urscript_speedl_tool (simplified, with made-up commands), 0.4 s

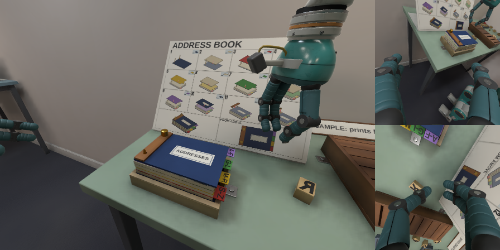R 174 130 242, -1 100 2, -10 -2 99, 22, tips 0 -20 146, 12 19 147, -12 19 146. L -284 124 198, 79 43 44, 57 -26 -78, 126, tips 0 75 145, 12 -74 147, -12 -74 147. Base. Head 6 27. Camera 231, 0 45 89, 100 0 0

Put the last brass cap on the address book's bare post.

right: speedl(in_tool([-0.182, -0.068, 0.014, 0.01, -0.01, -0.23]), a=5)
right: rq_move(211)
right: set_thumb([0.000, 0.000, 0.000])
right: set_index([0.000, 0.000, 0.000])
right: set_middle([0.000, 0.000, 0.000])
left: speedl(in_tool([0.000, 0.000, 0.000, 0.00, 0.00, 0.00]), a=5)
left: rq_move(0)
left: set_thumb([0.000, 0.000, 0.000])
left: set_index([0.000, 0.000, 0.000])
left: set_middle([0.000, 0.000, 0.000])
set_base([0.000, 0.000, 0.000])
set_head([0.00, 0.00])
